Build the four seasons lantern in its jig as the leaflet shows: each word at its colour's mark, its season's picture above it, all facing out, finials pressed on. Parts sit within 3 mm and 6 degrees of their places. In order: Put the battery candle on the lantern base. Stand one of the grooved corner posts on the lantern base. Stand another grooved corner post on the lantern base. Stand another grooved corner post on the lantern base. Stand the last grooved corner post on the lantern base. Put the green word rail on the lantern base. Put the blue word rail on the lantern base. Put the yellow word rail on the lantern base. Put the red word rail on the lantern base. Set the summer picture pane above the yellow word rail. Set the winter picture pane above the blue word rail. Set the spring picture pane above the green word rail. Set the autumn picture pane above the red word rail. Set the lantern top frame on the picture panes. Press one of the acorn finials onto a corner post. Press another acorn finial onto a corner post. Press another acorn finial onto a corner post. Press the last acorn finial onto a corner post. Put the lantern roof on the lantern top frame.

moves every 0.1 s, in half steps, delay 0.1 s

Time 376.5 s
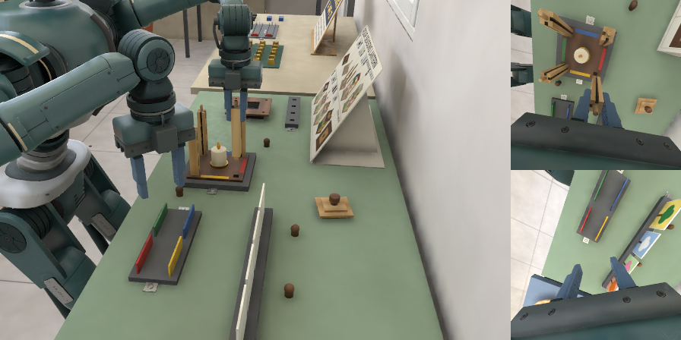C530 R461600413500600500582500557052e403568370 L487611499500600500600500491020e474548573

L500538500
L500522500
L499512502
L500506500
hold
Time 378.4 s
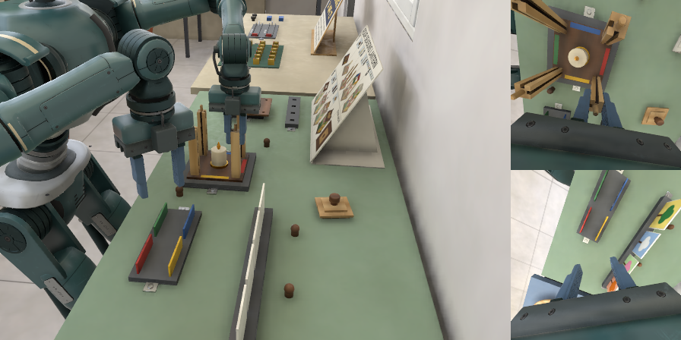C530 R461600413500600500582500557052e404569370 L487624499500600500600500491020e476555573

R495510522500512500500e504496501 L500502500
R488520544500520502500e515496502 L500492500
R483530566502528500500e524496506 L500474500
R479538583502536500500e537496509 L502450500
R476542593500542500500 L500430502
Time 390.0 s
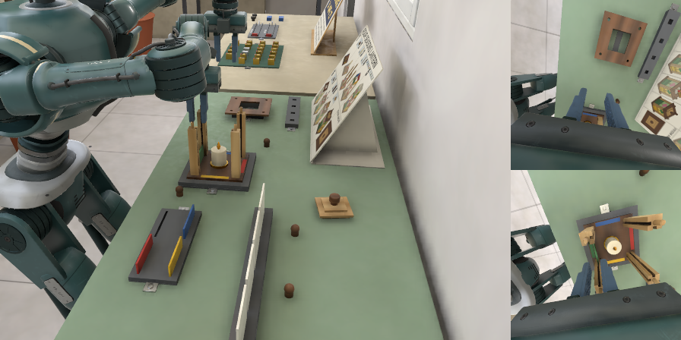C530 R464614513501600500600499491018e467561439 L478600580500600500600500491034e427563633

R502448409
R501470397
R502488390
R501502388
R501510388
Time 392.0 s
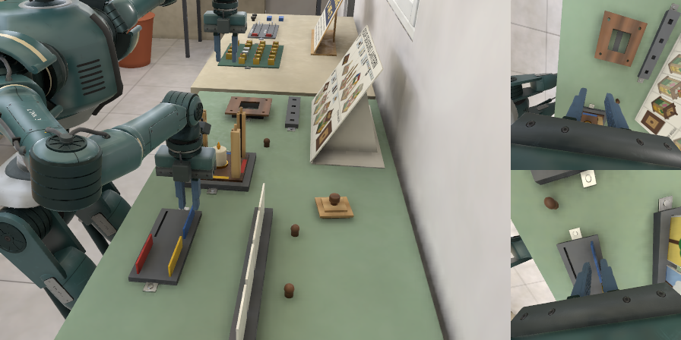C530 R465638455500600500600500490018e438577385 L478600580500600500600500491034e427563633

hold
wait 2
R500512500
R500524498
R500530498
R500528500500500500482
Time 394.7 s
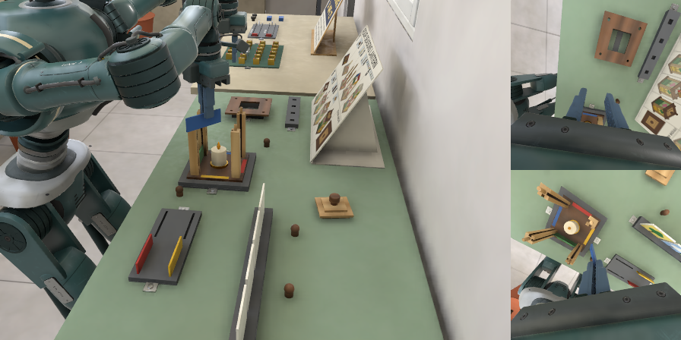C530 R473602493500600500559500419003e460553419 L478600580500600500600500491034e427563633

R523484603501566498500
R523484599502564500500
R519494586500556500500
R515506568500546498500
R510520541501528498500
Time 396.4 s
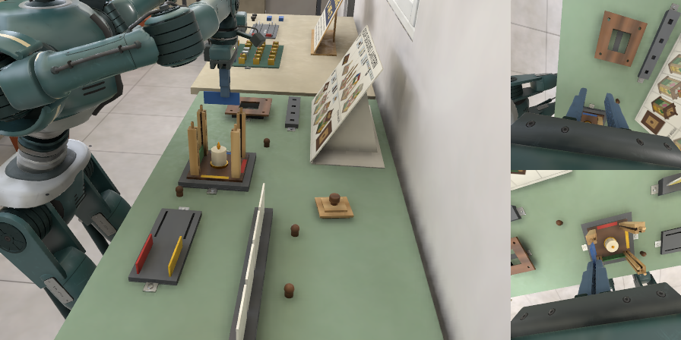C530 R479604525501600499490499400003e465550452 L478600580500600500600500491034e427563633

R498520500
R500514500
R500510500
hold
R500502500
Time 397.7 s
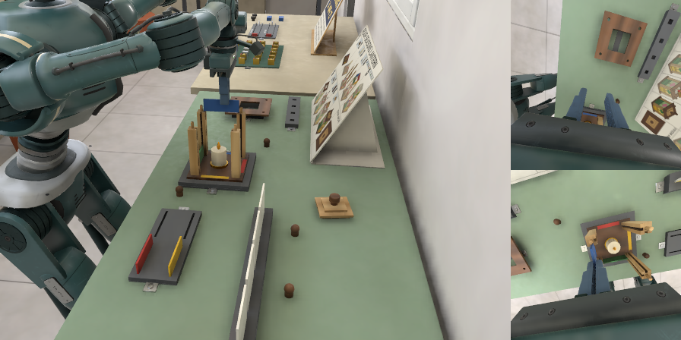C530 R479609525501600499491499400003e465553452 L478600580500600500600500491034e427563633

hold
hold
hold
R500514500
R500530500
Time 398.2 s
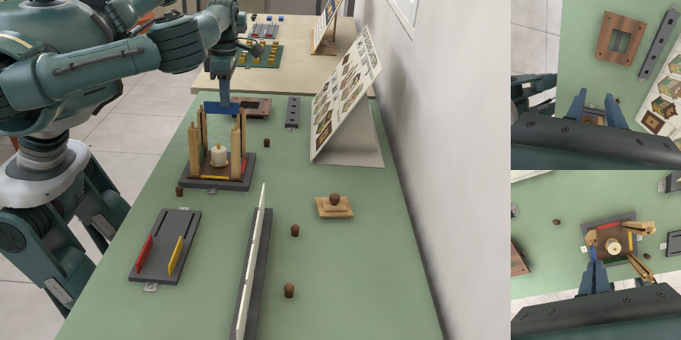C530 R479611525501600499491499400003e465553452 L478600580500600500600500491034e427563633

R500556500
R500574500
R498588499
R500588498
R500572500
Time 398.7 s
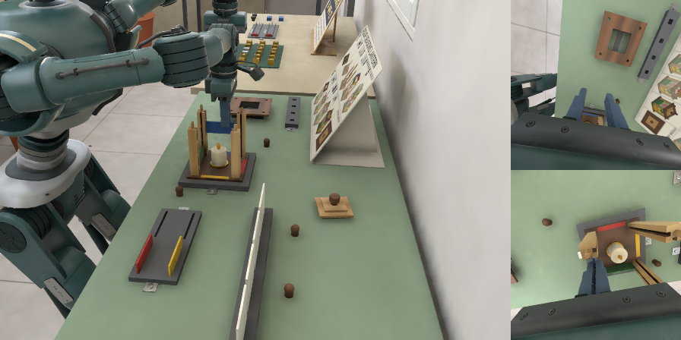C530 R479627525501600499491499400003e467561453 L478600580500600500600500491034e427563633

R500552500
R500532500
R500520500
R500510502
hold
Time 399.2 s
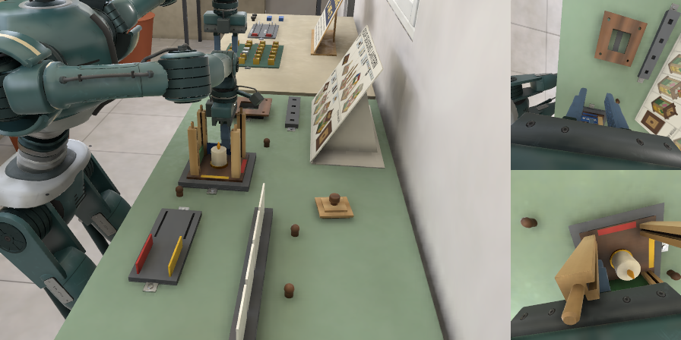C530 R480640525501600499491499400003e467568454 L478600580500600500600500491034e427563633

R500502500
hold
R500502500500498500515
hold
hold
hold
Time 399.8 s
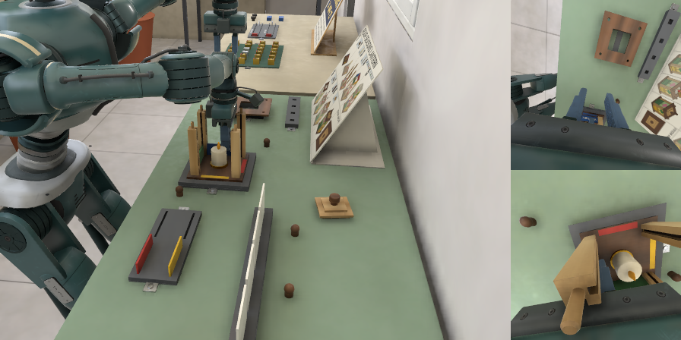C530 R480640525501600499492499400016e467568454 L478600580500600500600500491034e427563633

R500498500
R500488500
R500474500
R500450500
R500432498
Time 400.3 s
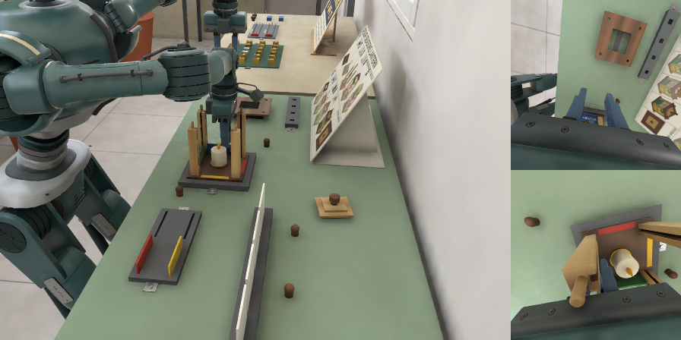C530 R480638525501600499492499400018e467567453 L478600580500600500600500491034e427563633

R498432484500494500500
R496444466500486502500
R490470443500474502500
R485494421500464500500
R482508403500456500500
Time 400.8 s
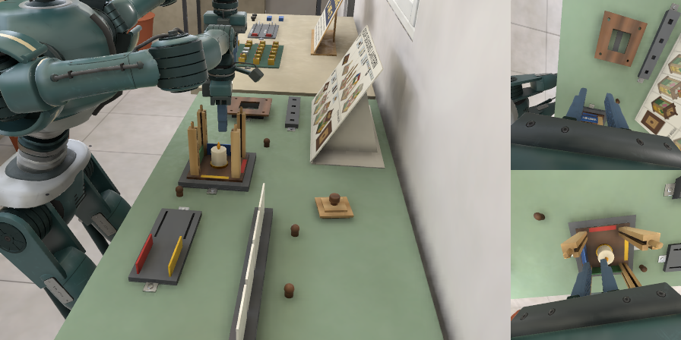C530 R478623516500600500506500400018e467559445 L478600580500600500600500491034e427563633

R482510393500450500500
R479512390498448500500
R479512390498450500500
R478512388500450500500e454504396
R478512388500448500500e444504397
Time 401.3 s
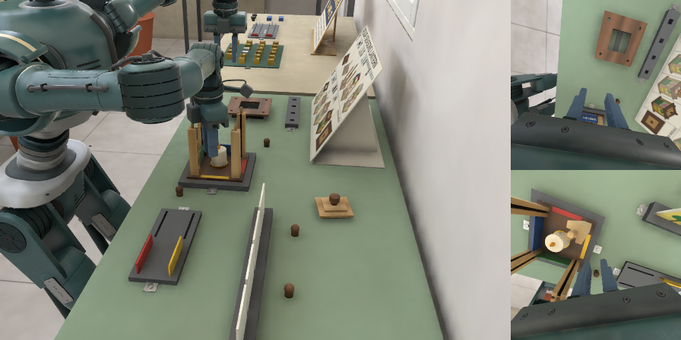C530 R473626487501600500549499413018e461560417 L478600580500600500600500491034e427563633

R479510390498448500500e436506400
R481510389498448500500
R481510389498448500500
R481512389500450500500
R481512389500450500500
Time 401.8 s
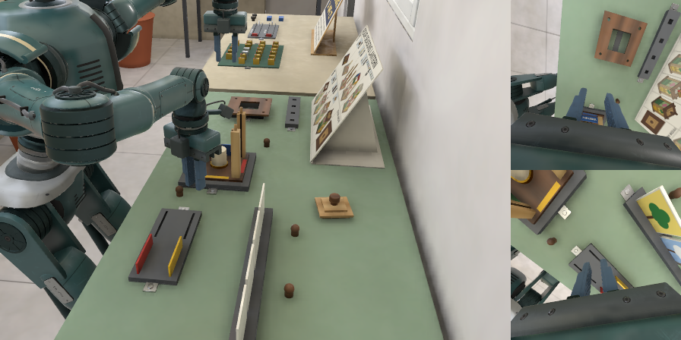C530 R468629457501600500584499446018e443563390 L478600580500600500600500491034e427563634

R481512391498448500500
R481512400498452500500
R484516411498458500500
R489524437498470500500
R493530465498482500500
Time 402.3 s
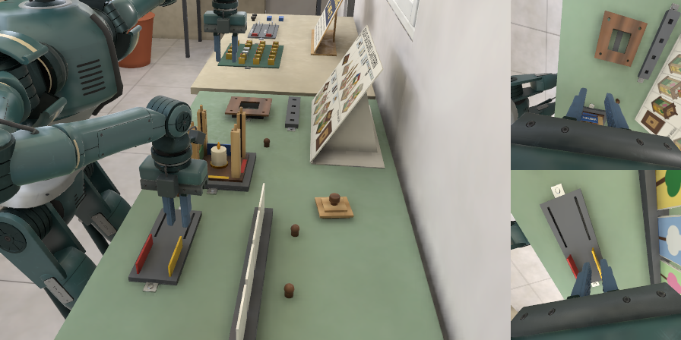C530 R463633431500600500599500485018e417568374 L478600580500600500600500491034e427563633

R498526484
R501518494500498500500
R500510498
R500504500e500494500
R500502502
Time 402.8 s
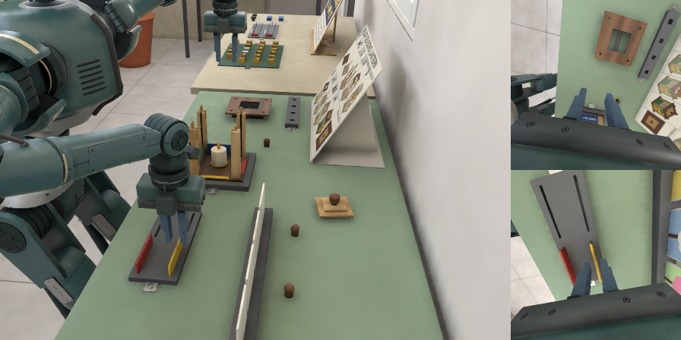C530 R462638427500600500600500490018e413570372 L478600580500600500600500491034e427563633

hold
hold
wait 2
R498514500
R496526501
R496532501
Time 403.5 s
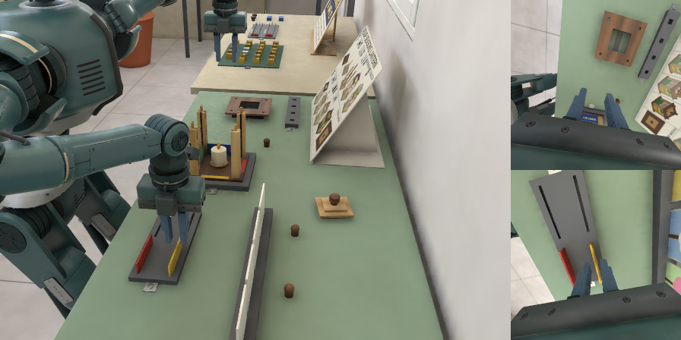C530 R462639428500600500600500490018e413570373 L478600580500600500600500491034e427563633

R499528502500500500482
R500518500
R500506500
hold
R500498500
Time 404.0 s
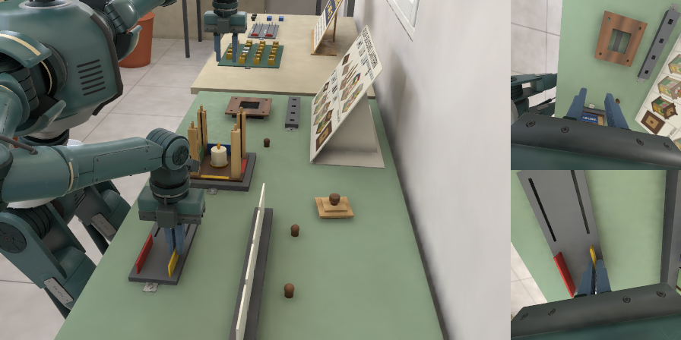C530 R462645428500600500600500490004e414572373 L478600580500600500600500491034e427563633

R500488500
R500476502
R501454506500496500500
R504436516500490500500
R506428542500476500500
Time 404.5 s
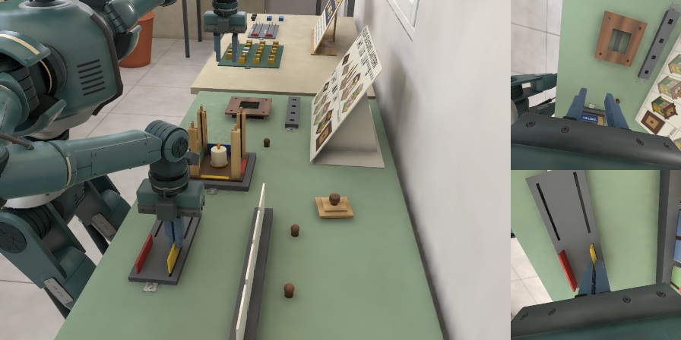C530 R462639428500600500600500491003e414570373 L478600580500600500600500491034e427563633

R510432567500460500500e560466524
R513442585500446500500e579464538
R515452595500440502500e588464548
R514458599500440502500e591468560
R514460599502440500500e581470562
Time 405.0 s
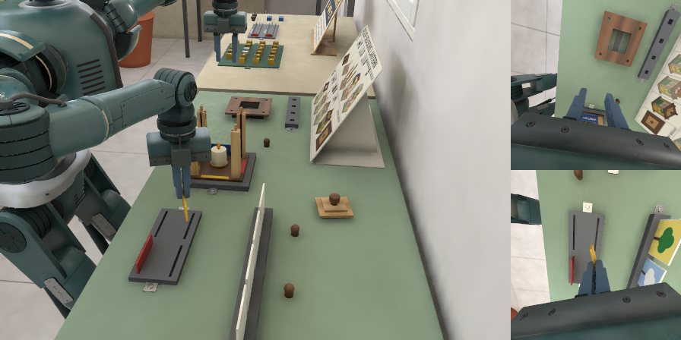C530 R465623447500600500595500530003e430562381 L478600580500600500600500491034e427563633

R514460599502438500500e577472570
R514458599502438500500e573474579
R514458599500440500500e566474583
R516458597500440500500e558478585
R516458597500438500500e551478588
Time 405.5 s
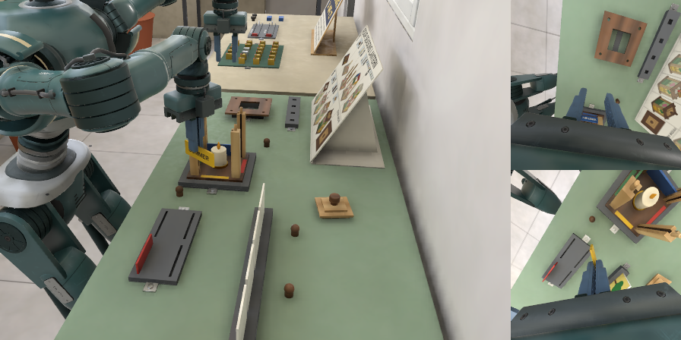C530 R468611473499600500564501577003e450554401 L478600580500600500600500491034e427563633

R513460596502440501500
R512466583502448500500
R511474569500458500500
R508490548500470500500
R503506530502482500500
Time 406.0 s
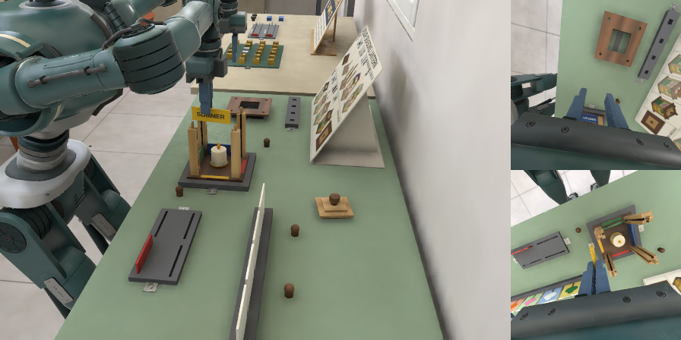C530 R471602497498600499518501598003e461550423 L478600580500600500600500491034e427563633

R501514512502492500500
R500514502
R502510500
hold
R500502500
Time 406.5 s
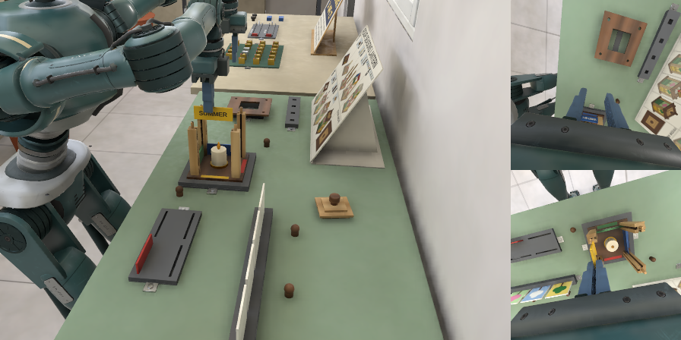C530 R472604501498600500510501600003e462552427 L478600580500600500600500491034e427563633

hold
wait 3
R500510500
R498518500
R498520500
R498516500
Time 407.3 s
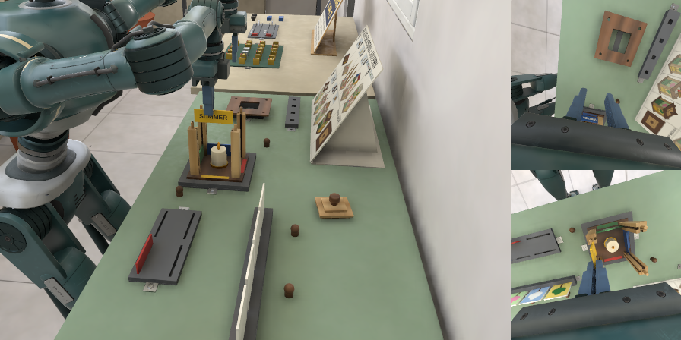C530 R472606501498600500510501599003e463553427 L478600580500600500600500491034e427563633

R500510500
R500506500
hold
R500502500
hold
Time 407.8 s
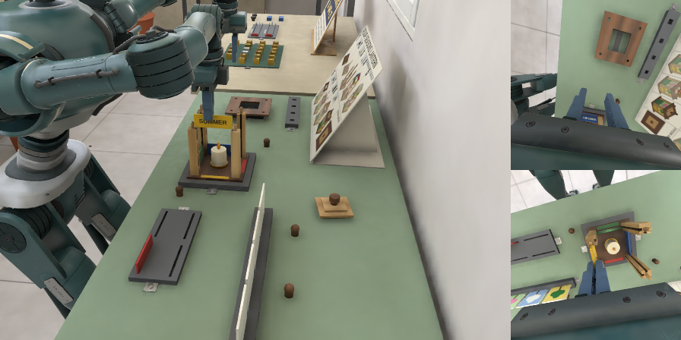C530 R472609501498600500510501600003e463554427 L478600580500600500600500491034e427563633

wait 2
R502504500
R502508500
R502510500
R500508500
R500506500
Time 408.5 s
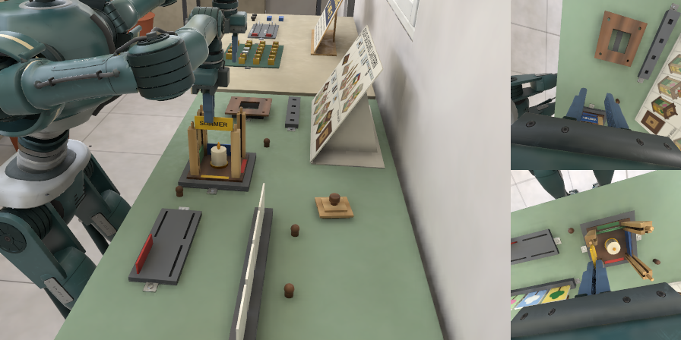C530 R472610501498600500510501599003e463555427 L478600580500600500600500491034e427563633

hold
hold
hold
R500512500
R500530500
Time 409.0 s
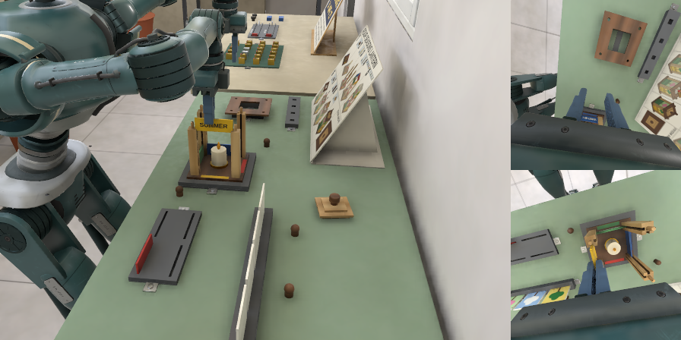C530 R472611501498600500510501599003e463555427 L478600580500600500600500491034e427563633

R498556500500498500500
R498576500
R500588500e507540504
R500588500e506536509
R500572500e504530509
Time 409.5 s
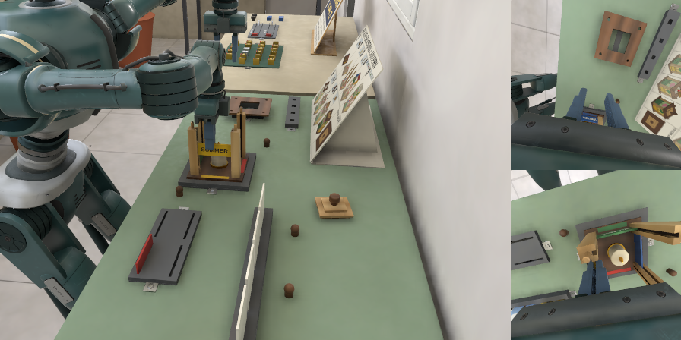C530 R472629501498600499509501600003e465563427 L478600580500600500600500491034e427563633

R500552500e503528503
R500532500
R500518500
R500510500
hold
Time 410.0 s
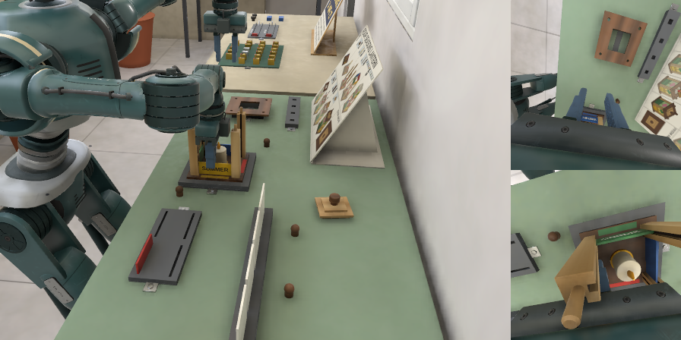C530 R472640501499600500509501600003e466570428 L478600580500600500600500491034e427563633

hold
R500500500500500500515
hold
hold
hold
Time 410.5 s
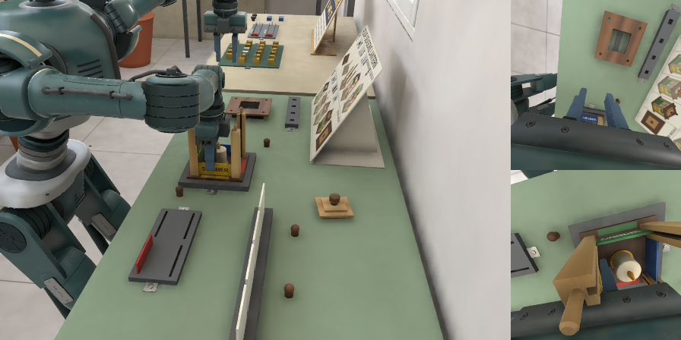C530 R472640501499600499510501600018e466570428 L478600580500600500600500491034e427563633

R500494500
R500484500
R500462500
R500438500
R498418492500504500500
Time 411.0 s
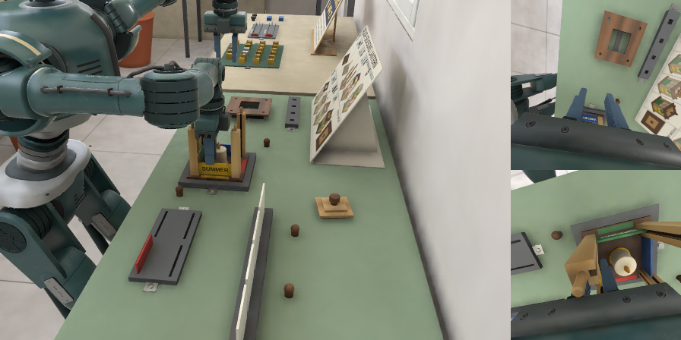C530 R472634501499600500510500600018e465568428 L478600580500600500600500491034e427563633

R495404481498512500500
R486418458499528502500
R474452428500546502500
R466488405500560500500
R462516398500564500500e446498400
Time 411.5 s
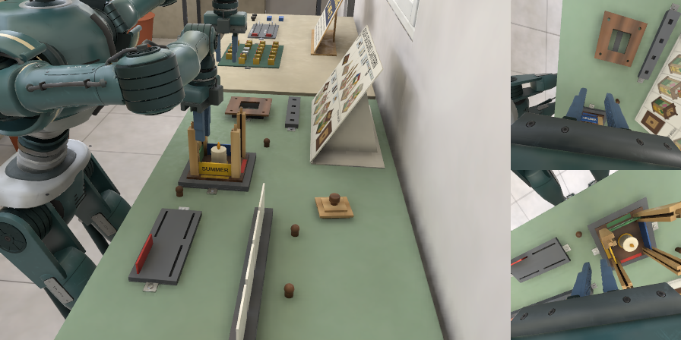C530 R468616489499600500535501594018e461557418 L478600580500600500600500491034e427563633

R462532398500564500500e439506404
R462536398500564500500
R463534400500564502500
R463534400499564502500
R465534399498562500500
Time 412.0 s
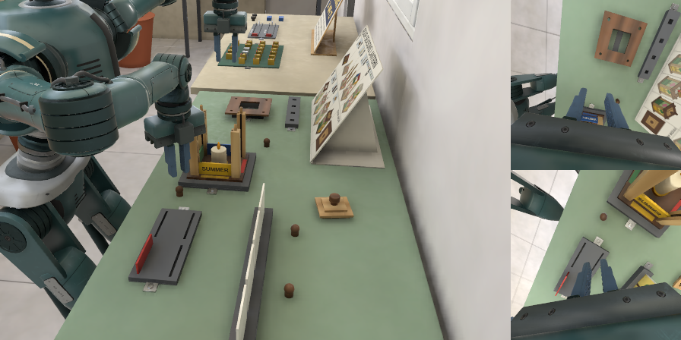C530 R458624462499600501582500558018e443560391 L478600580500600500600500491034e427563634

R465534399498562500500
R465534401498562500500
R467532407498560500500
R473528422498548500500
R480524443498534500500
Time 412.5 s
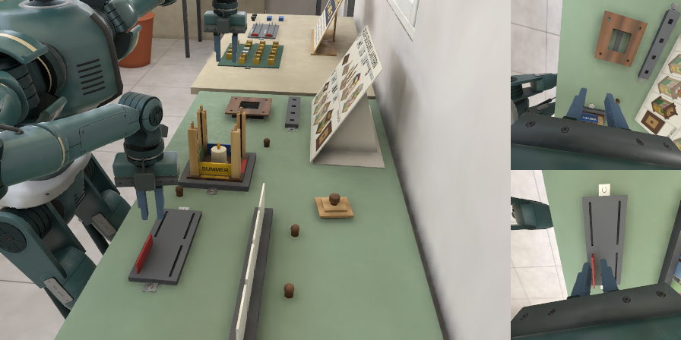C530 R449633436500600501600500504018e413568373 L478600580500600500600500491034e427563634

R489522466498522500500
R496518484
R499512496500502500500
R500506500
hold
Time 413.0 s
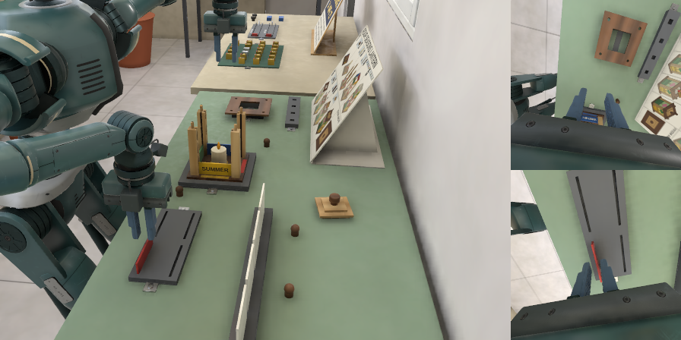C530 R447638429500600500600500491018e402571370 L478600580500600500600500491034e427563634

R500502500
hold
hold
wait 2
R500512500
R500526500500502500500
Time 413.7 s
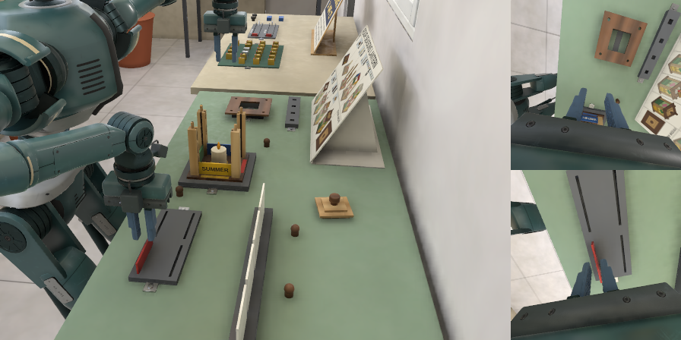C530 R447638429500600500600500491018e403571370 L478600580500600500600500491034e427563634

R500532500
R500528500500502500482
R500516498
hold
R500500500
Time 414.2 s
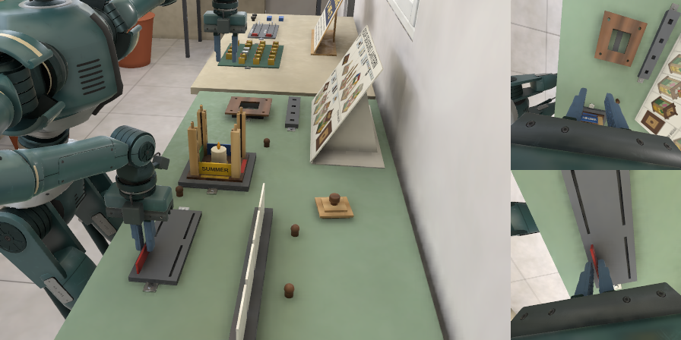C530 R447645429500600500599500490006e404573370 L478600580500600500600500491034e427563634

hold
hold
hold
R500490500
R500474500
R503452505500506500500
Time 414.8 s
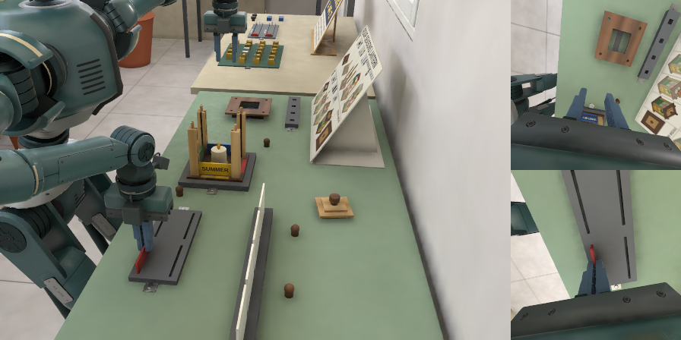C530 R447644429500600500599500490003e404573370 L478600580500600500600500491034e427563634

R508434515500516500500e511476503 Le500500500
R519430536500540500500
R531434558500564500500
R538446569500580502500
R539458575500584502500e596462538
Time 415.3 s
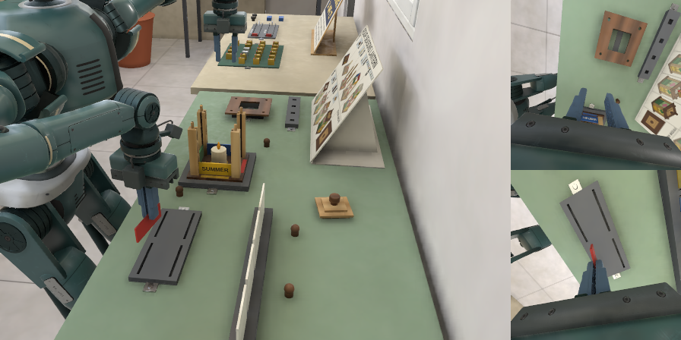C530 R451628437500600500593500463003e412567372 L478600580500600500600500491034e427563633

R539464575502586500500e591460550
R539464575500586500500e583460552
R539464575500586500500e579462561
R539464575500586500500e569460561
R539464575501586498500
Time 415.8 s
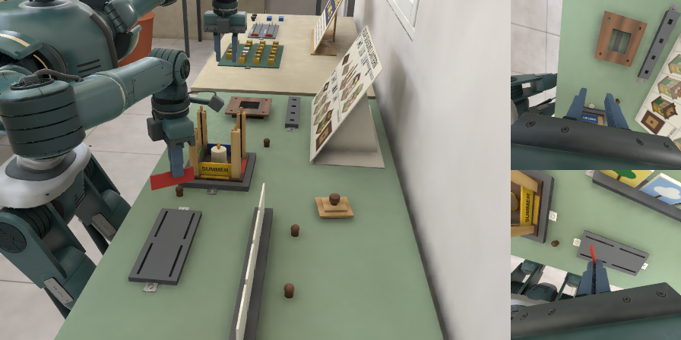C530 R461617457500600500539500408003e436556386 L478600580500600500600500491034e427563633

R539464575501586498500
R541464574500588500500
R541464574500586500500
R539464575500586500500
R539464575500586500500e527458578
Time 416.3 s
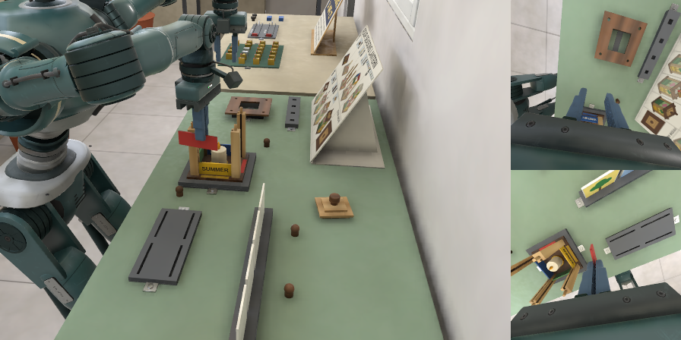C530 R472607477501600499461499408003e451547406 L478600580500600500600500491034e427563633

R541462572500586498500
R541462572500586498500
R539464573500584500500
R538470571500582500500
R534492564500574498500
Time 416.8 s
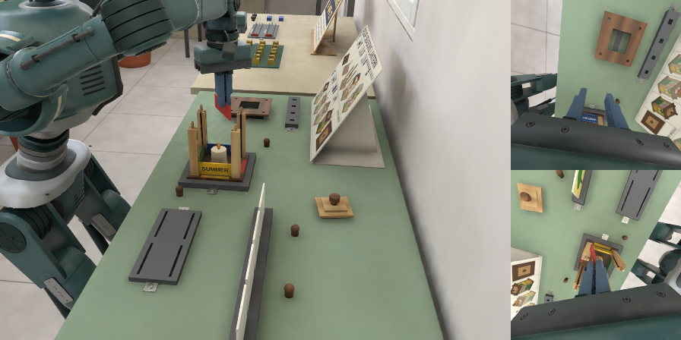C530 R482597497500600498407499463003e457537428 L478600580500600500600500491034e427563633

R528516553500562498500
R516534533502538500500
R508540515502518500500
R500530502
R500518500
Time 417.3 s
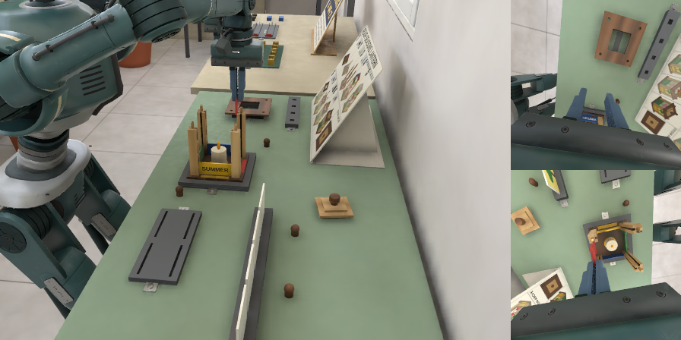C530 R488601509500600498400500509003e459537441 L478600580500600500600500491034e427563633

R500510500
R500506500
hold
hold
R500500500
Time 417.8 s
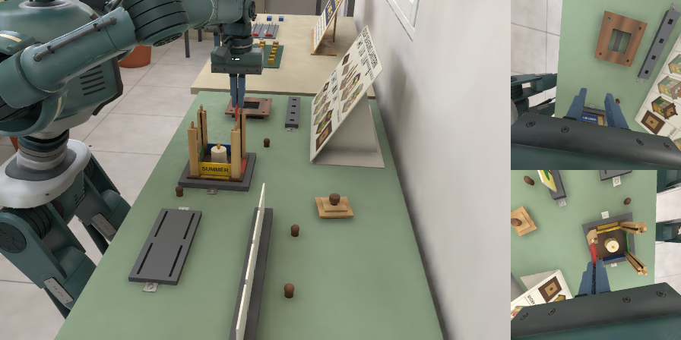C530 R488604509500600498400500509003e460538441 L478600580500600500600500491034e427563633

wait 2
R500510502
R499518502
R499518502
R498514500
R498510500
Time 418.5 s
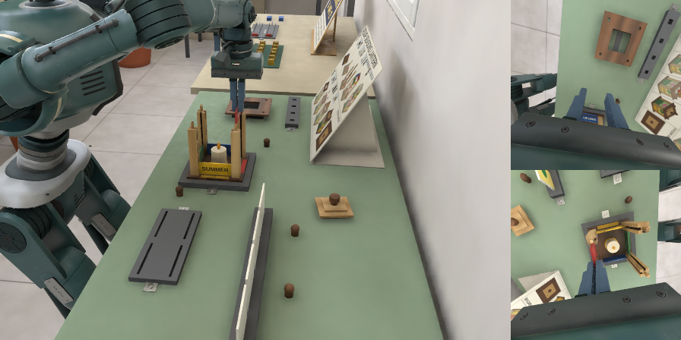C530 R488607510500600498400500509003e461540442 L478600580500600500600500491034e427563633

R500506500
R500504500
hold
hold
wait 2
R500504500
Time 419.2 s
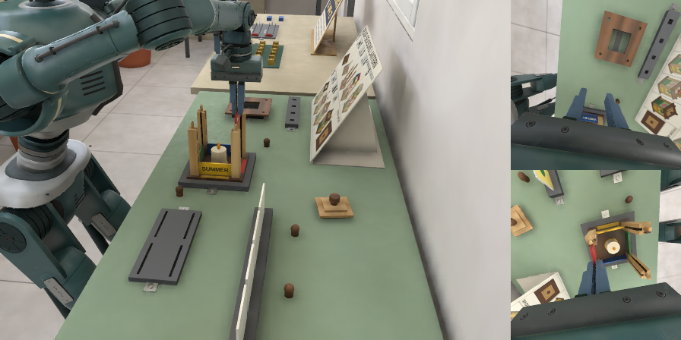C530 R487609510500600498400500509003e461540442 L478600580500600500600500491034e427563633

R500508500
R500512500
R500510500
R500506500
hold
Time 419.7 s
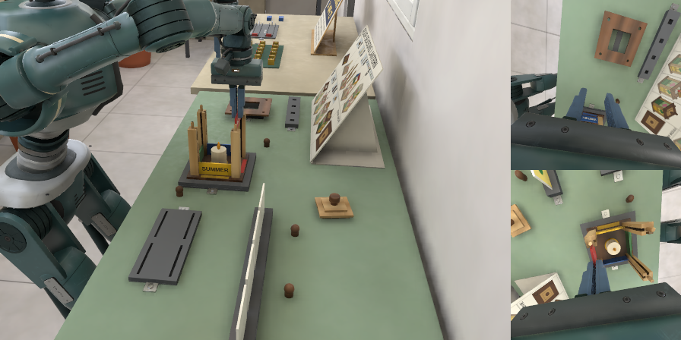C530 R487611510500600498400500509003e461541442 L478600580500600500600500491034e427563633

hold
hold
R500512500
R500530500
R500556500
R500576500
